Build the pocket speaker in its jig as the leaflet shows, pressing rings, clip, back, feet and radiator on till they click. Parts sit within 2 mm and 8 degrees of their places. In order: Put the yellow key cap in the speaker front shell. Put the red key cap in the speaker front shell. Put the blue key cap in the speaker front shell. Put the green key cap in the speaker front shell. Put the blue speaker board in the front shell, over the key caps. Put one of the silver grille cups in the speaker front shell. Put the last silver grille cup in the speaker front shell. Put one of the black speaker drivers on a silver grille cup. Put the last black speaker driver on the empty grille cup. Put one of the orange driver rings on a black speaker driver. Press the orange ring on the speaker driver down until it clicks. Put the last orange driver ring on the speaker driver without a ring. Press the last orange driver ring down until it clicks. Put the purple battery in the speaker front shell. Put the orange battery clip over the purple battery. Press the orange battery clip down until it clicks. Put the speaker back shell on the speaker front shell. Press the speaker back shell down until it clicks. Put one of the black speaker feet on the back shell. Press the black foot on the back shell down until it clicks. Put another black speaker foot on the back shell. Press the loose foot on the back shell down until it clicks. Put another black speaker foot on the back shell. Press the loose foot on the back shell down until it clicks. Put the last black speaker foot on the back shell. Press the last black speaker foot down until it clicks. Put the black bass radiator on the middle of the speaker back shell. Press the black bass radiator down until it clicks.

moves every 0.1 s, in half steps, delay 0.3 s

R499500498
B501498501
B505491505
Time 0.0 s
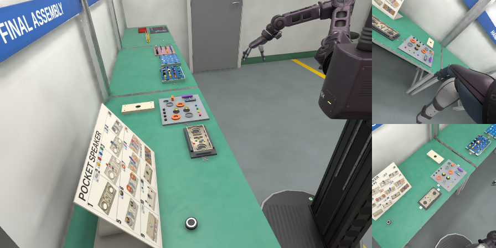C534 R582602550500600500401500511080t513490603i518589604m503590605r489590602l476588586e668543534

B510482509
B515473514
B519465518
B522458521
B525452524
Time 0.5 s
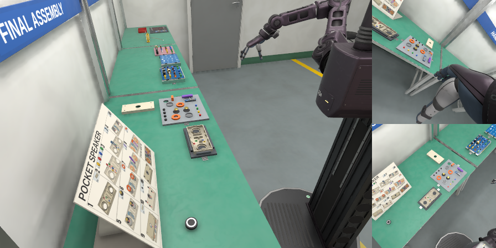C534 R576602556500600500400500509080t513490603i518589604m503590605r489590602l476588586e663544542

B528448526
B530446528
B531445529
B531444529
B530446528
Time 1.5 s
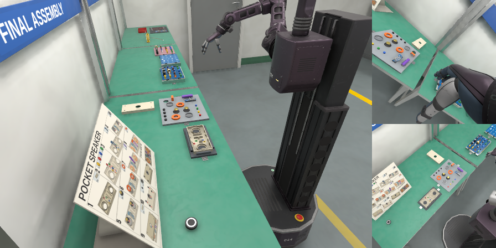C534 R525602596500600500401500489080t513490603i518589604m503590605r489590602l476588586e613543599

B510482509
B505492505
R502498496
hold
hold
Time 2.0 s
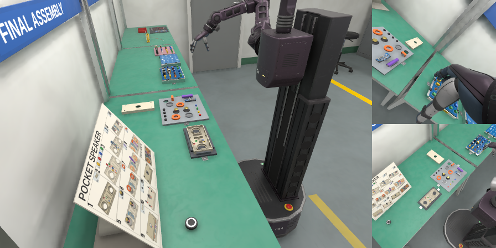C534 R512602603500600500401500485080t513490603i518589604m503590605r489590602l476588586e600543610

hold
hold
hold
hold
hold
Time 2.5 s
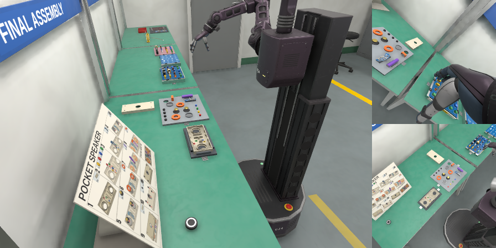C534 R513602603500600500401500485080t513490603i518589604m503590605r489590602l476588586e600544610

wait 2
Rm500498500
Ri498500500m500483498r500489501l500497502
Ri496500500m500460486r500467495l501480506
Ri496500500m501453466r501449473l505453495
Rm502468462r502458459l506450470
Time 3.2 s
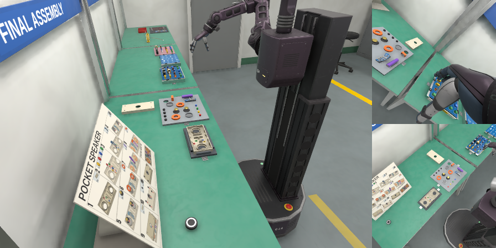C534 R513602603500600500401500485080t513490603i518589604m503588605r489589602l476588586e600543610

Rm501488473r502481461l504470461
Rm501498489r501496482l501493473
Rl500501489
Rt500502501i499497501m500500499r500500497l500501495
R498504484500496500500t500512501i499488501
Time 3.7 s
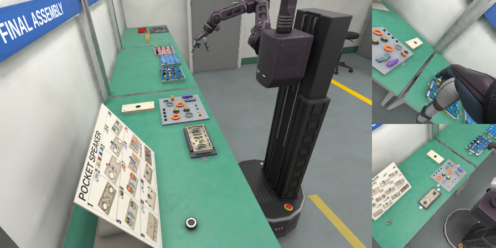C534 R513602603500600500401500485060t513489603i513588604m505537564r492534560l482532557e600543610

R498512464500490500500i500488501
R495522438500482500500t500512500i500490500
R494530414500474500500t500511500i500490500
R491536396500468500500t500512500i500490500
R491540390500466500500t500512500i500490500
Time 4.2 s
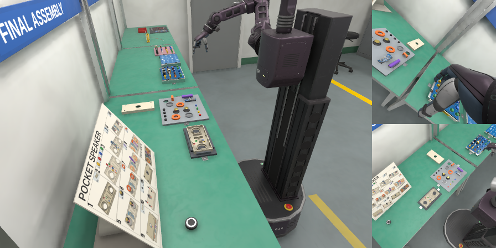C534 R513603598500600500402500481043t513501605i513576606m505537563r492534556l482533550e599544610

R492542388500466500500t500509500i500488500
R492540388500468500500t500508500i500494500
R492540388500468500500t500508500i500494500
R492542388500466500500t500507498i501489497m500500499r500500499
R491540390498466501500t500501500i500497500m501500500r500501500
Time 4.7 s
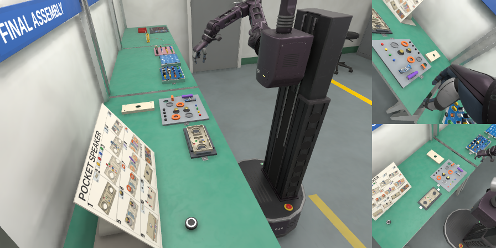C534 R511613573500600500411500454019t513517605i513560606m505537562r492534556l482533550e584549614

R494540394498468501500t501507498i501492498m500500499r500500499
R492540395497468500500t500498501i500502501m500500501r500500501
R491542390499468498500t499499500i499503500e405684439
R493544386500466500500t499498501i499505501e408620430
R493548386501466502500e415570432
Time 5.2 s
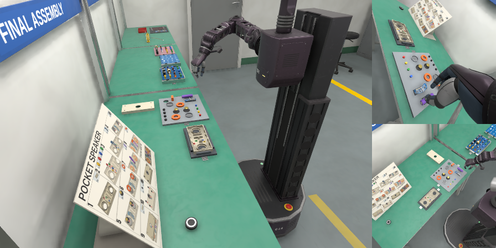C534 R509623546500600500427500431005t513525604i514550604m505537562r492534555l482533550e562588615

R495554395500466500500e428544436
R495562405500466500500e443546435
R498564426500470500500e467546447
R501560452498478501500
R502542476498486501500
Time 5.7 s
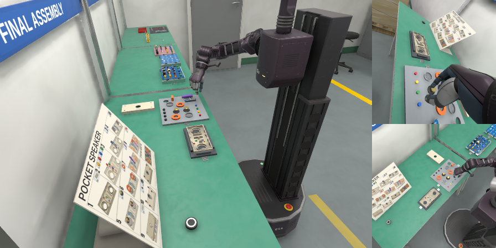C534 R507636519501600500450500413010t512523605i513555605m505537563r492534556l482533550e541609597

R501518492
R500504497
hold
hold
hold
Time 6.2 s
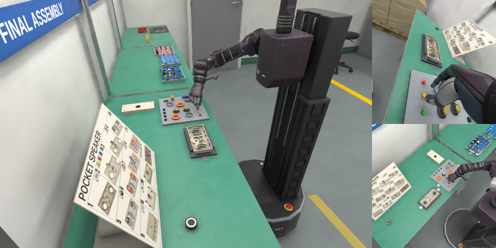C534 R506647510500600500464500407010t512523605i513555605m505537563r492534556l482533550e540614592

hold
R502498499
hold
R500498497
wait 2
R502502499
R500512500
R498524501
R498528501
R500526500
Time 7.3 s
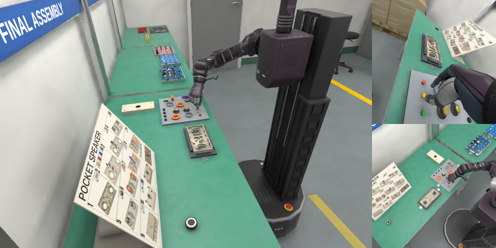C534 R506647510500600500463500407010t512523605i513555605m505537563r492534556l482533550e540615592

R502522499
R500516497
R500510497
R502506499
hold
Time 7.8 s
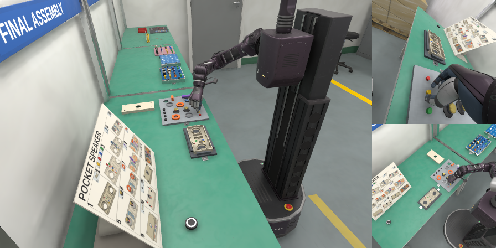C534 R506653511500600500463500407010t512523605i513555605m505537563r492534556l482533550e542617592

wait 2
Rt500506500i500495500
hold
Rt500506500i500494500
Rt500505500i501494500
Rt500502500i500496500
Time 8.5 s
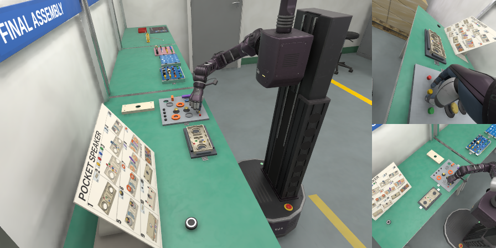C534 R506654511500600500463500407006t512526605i513553606m505537563r492534556l482533550e542617592

Rt501504498i501495498m500500498r500500498
R500492497m500500497l500500498
R500474497502498499500t501508498i501494498r500500497
R501456482500492500500t500507499m500500498
R503442455500488500500
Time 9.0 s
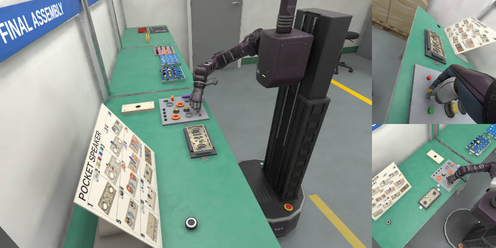C534 R506654511500600500463500407001t513529605i513549606m505537562r492534555l482533550e542617592

R505446428500484500500e437484448
R506462407500482500500e426474433
R505480395500480500500e431480420
R507490391500480500500e439484414
R509496390500480500500e446486407
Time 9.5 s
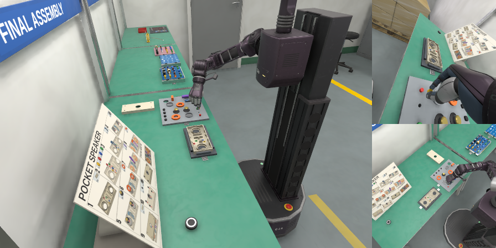C534 R506643501500600500472500404001t512530605i513549606m505537559r492534553l482533548e530613582

R508498393498482501500e458492403
R508500393498482501500
R508502393498482501500
R508506393500482500500
R508512395498482501500
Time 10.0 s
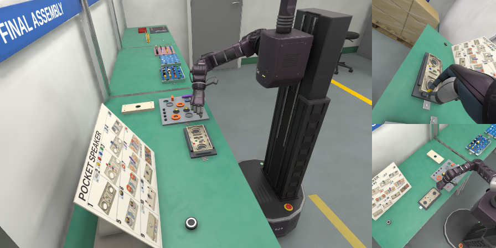C534 R508641474500600500489500401001t512530605i513549606m505537559r492534553l482533548e517611558

R507520414498484501500
R505530441498488501500
R502528470498492501500
R503516490
hold
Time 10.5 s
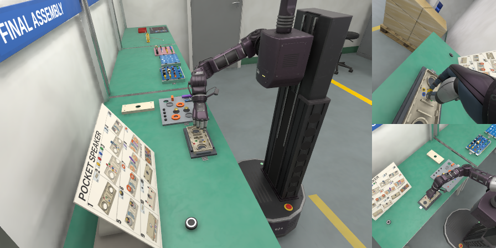C534 R509644449501600500504500400001t512530605i513549606m505537559r492534553l482533548e516611536

hold
Rt502507498m500500499r500501499l501500499
R502502499
R501508502503500500500
R502516503
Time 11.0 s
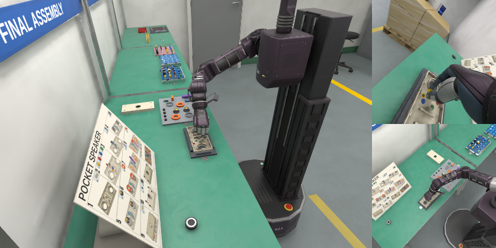C534 R509647447500600499507499400001t512530605i513549606m505537559r492534553l482533548e516612535

R502520503
R501518502
R502514499
R502510499
R502508499
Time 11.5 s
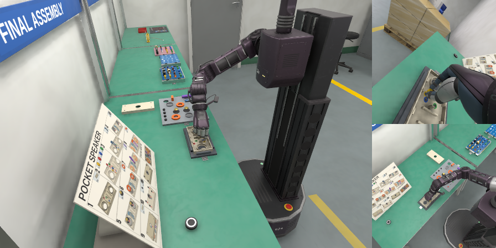C534 R509651447500600501507501400000t513530605i513549606m505537559r492535552l482533547e517614535

hold
hold
hold
Rt500503499i500497499
Rt499500500i500499500
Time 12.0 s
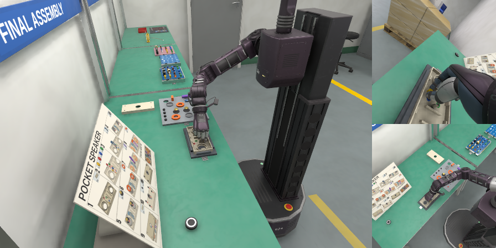C534 R509653447500600501507501400000t513530605i513549606m505537559r492535552l482533547e518615535

Rt500498500i500502500
Rt501496500i500504500
Rt500493499i499507499m500500501r500500501l500500501
Rt500495499m500500502r500500502
Ri500503500l500500501
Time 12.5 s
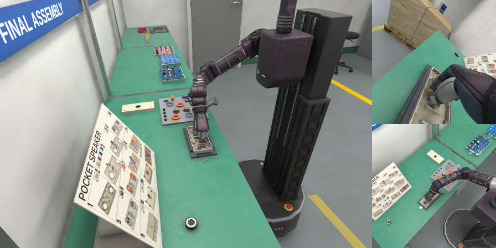C534 R509653447500600501507501400003t513528605i513550606m505537559r492535552l482533547e518615535

Rm500500502r500500502l500500501
Rl500500501
R502498499t500501501i500499500l500500501
R502488499m500500501r500499501l500500501
R502472499t500501500l500500501
R501458514
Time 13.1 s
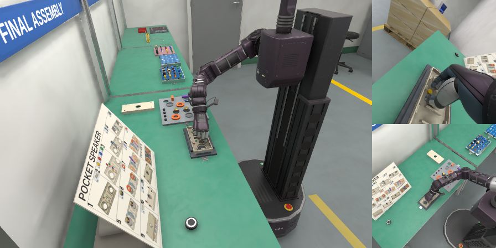C534 R509653447500600501507501400011t513523604i513556606m505537561r492534555l482533549e518615535

R500450543
R499456574
R498472595
R498488605
R499496610
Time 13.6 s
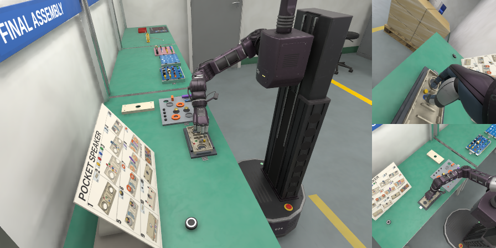C534 R509644453500600500506500400009t513524604i513555606m505537562r492534556l482533550e515611542

R499500610e522490607
R497502608e529486606
R498508605
R498514602
R499522587
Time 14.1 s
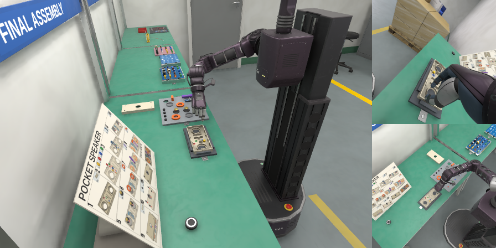C534 R508642480500600500506500400010t513524604i513555606m505537562r492534556l482533550e520609569

R499530561500500500500
R500528533
hold
R500504500
hold
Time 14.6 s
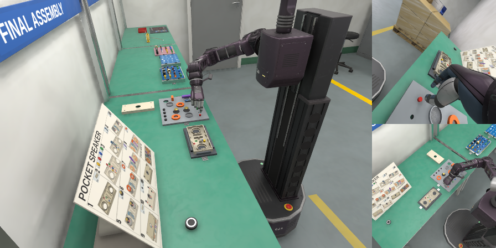C534 R507647501500600500506500400010t513524604i513555606m505537562r492534556l482533550e529608585

R502500499
hold
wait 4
R503510498
R503520498
R500524497
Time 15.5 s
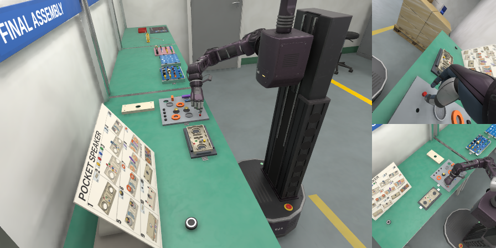C534 R507648502500600500506500400010t513524604i513555606m505537562r492534556l482533550e529609585

R499520498
R502516499
R502512499
R502508499
hold
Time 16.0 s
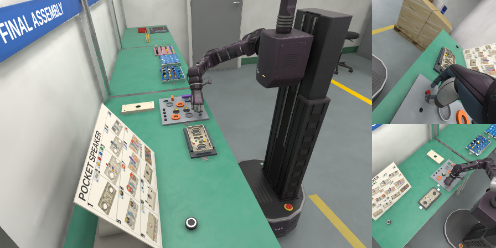C534 R507653502500600500506500400010t513524604i513555606m505537562r492534556l482533550e530611585

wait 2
Rt500505500i500494500
hold
Ri501494500
Rt500504500i501494500
Rt500504500
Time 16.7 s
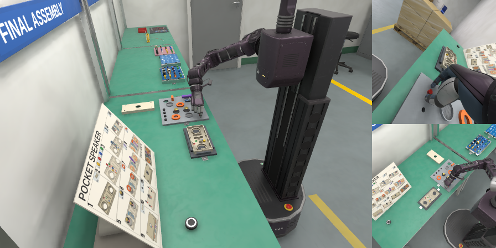C534 R507654502500600500506500400006t513526604i513552606m505537562r492534556l482533550e531611585

Rt500504499i501495498r500500499
R500490497m500500498r500500498l500500499
R499472496i500496498m500500497l500500498
R497452477i500497499r500500498
R495442448499498498500
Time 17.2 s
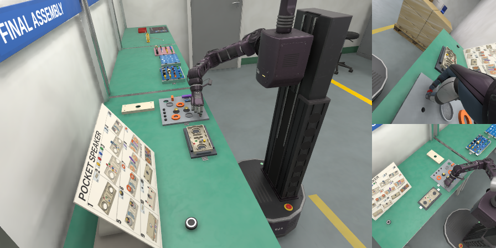C534 R507654502500600500506500400001t513528605i514548606m505537562r492534555l482533550e530611585

R489448417499496498500
R485466398500494500500m500500499r500501499l501500499
R483482387
R484492384501496502500
R484498384500496500500
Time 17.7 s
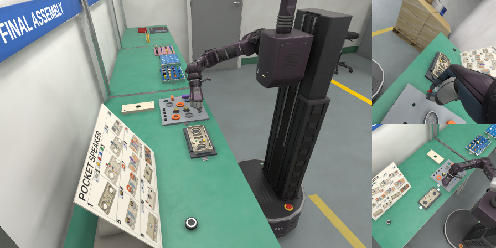C534 R505643490500600499508499400001t513528605i513548606m506537559r492534553l482533548e521609572

R482500385500496500500e476490390
R483506387498496501500
R483512387500496503500
R487522404500496503500
R493532435
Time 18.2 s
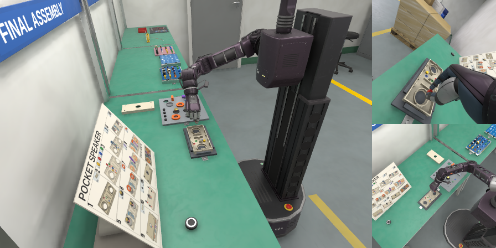C534 R501641462501600500512500401002t513528605i513548606m506537558r492534552l483533547e514608544

R496532465498498501500
hold
hold
hold
hold
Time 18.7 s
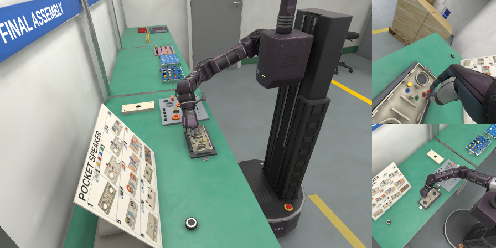C534 R498647444501600500515500401002t513528605i513548606m506537558r492534552l483533547e515608528

R503510500
R503518500
R503520500
R502518499
R502514499
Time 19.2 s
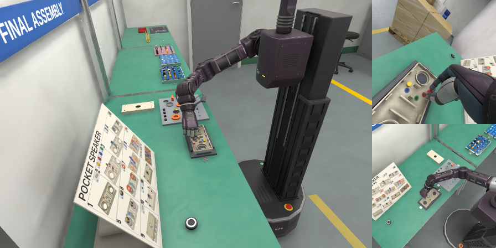C534 R498649444500600500515500401002t513528605i513548606m506537558r492534552l483533547e516609528

R502510499
R500506500
R501504502
R503502500
hold
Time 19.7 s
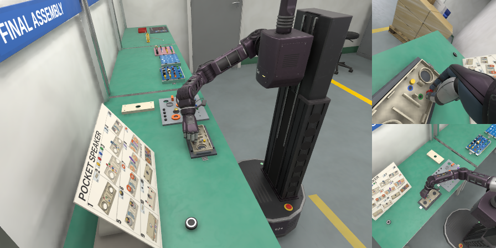C534 R498653444500600500515500401002t513528605i513548606m506537558r492534552l483533547e516611528

hold
Rt501503499i500498499
R502498499t500501500i500499500
Rt500499500i500501500
Rt500497500i500503500
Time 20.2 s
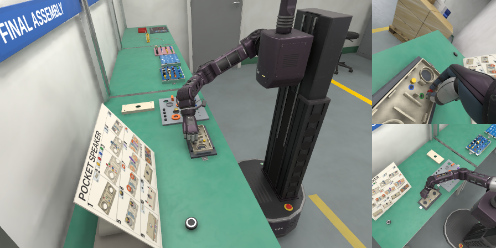C534 R498653444500600500515500401002t513528605i513548606m506537558r492534552l483533547e517611528

Rt500495500i500505500
Rt500495500i499506500m500500502r500500502l500500501
Rt500498500
Rl500500501
Rm500500502r499500502l500500501
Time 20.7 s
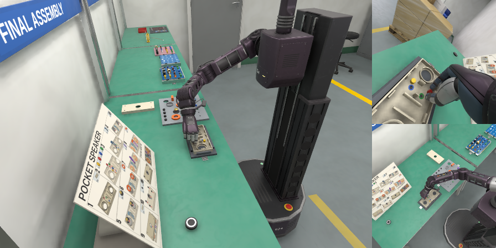C534 R498653444500600500515500401007t513524605i513552606m506537559r492534552l483533547e517611528

Rl500500501
Rl500500502
hold
R502494499
R502478499
R502460506500502500500
R504450535500510500500
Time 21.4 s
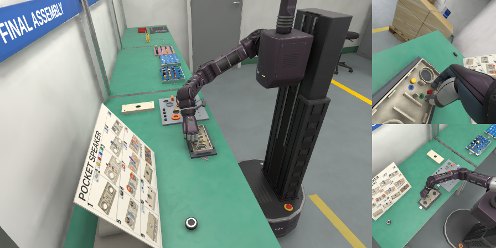C534 R498653444500600500515500401010t513523605i512556606m506537562r491534555l482533550e516611528

R505452569500516500500
R507466598500520500500e492494607
R507482611500522500500
R509494617500524500500
R509498617500524500500
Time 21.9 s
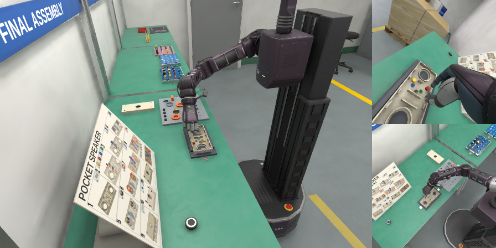C534 R498643456500600500506500400010t513523605i512556606m506537562r491534555l482533550e514608542

R511502615502524499500
R508500615502524499500
R508500615502522499500
R508500615502522499500
R509502614502522499500
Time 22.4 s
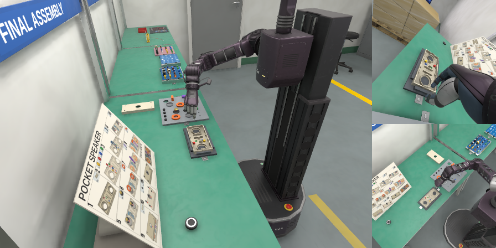C534 R500642485499600500485500401010t513523605i512556606m506537562r491534555l482533550e521609571

R509504614500524500500
R508508612500524500500
R507516608502522499500
R505526582502518499500
R505532552502512499500
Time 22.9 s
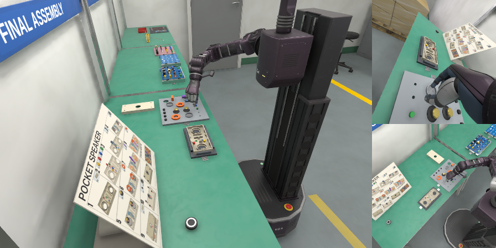C534 R502643515499600500465499407010t513523605i512556606m506537562r491534555l482533550e538603597

R503524523500506500500
hold
hold
hold
hold
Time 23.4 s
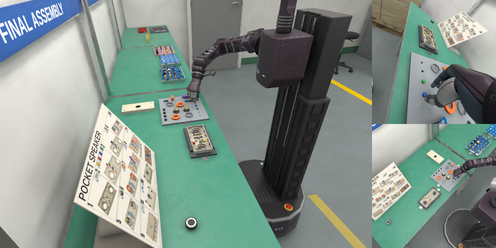C534 R503648528500600500456499410010t513523605i512556606m506537562r491534555l482533550e547600605

hold
R499510498502502499500
R499520498
R500524500
R500520500
R499514498
R500512497
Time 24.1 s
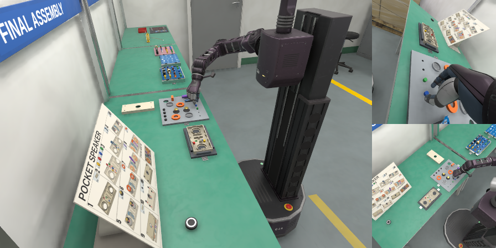C534 R503651528501600500455501411010t513523605i512556606m506537562r491534555l482533550e547601605

hold
R502504499
hold
hold
hold
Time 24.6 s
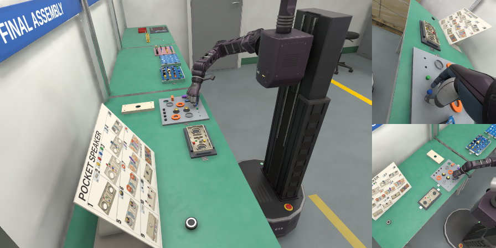C534 R503654528500600500455500411010t513523605i512556606m506537562r491534555l482533550e547602604

Rt500506500i501493500
hold
Rt500506500i501493500
Rt500505500i501493500
Rt500502499i501496499
Rt500504498i501495497m500500499r500500499l500500499
R500490497m500500498r500500498l500500498
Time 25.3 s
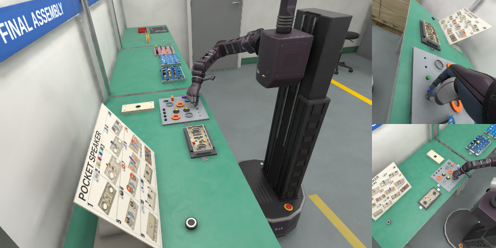C534 R503654528500600500455500411002t513529605i513550606m506537562r491534555l482533550e547602605

R502472496500502500500i500497498m500500497
R503454480500506500500r500500498l500500498e488486497
R503444452500510500500e468496482
R504448424500514500500
R506464402500516500500
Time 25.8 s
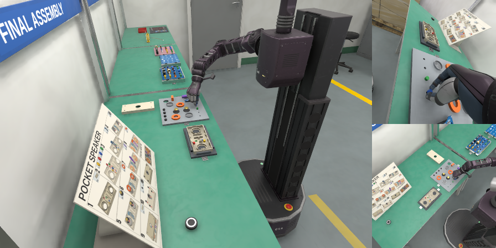C534 R503650528500600500454500411001t513529604i513548606m506537559r491534554l482533548e546601604

R507480391500516500500
R507492388500516500500e431536407
R509496387500516500500e429512401
R509498387498516501500e429490401
R509500387498516501500e431476394
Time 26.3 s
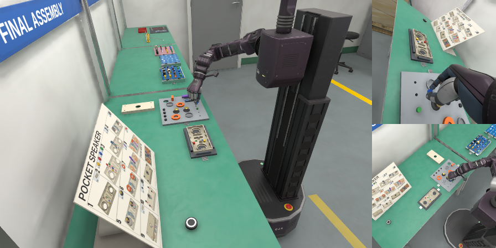C534 R504641506501600500444501417001t513529604i513549606m506537559r491534553l482533547e531608587

R509500387500516500500e437466389
R507500388500516500500e445458383
R509500390500516500500e457454379
R510506391498516501500e469450378
R508510393498516501500e480448379
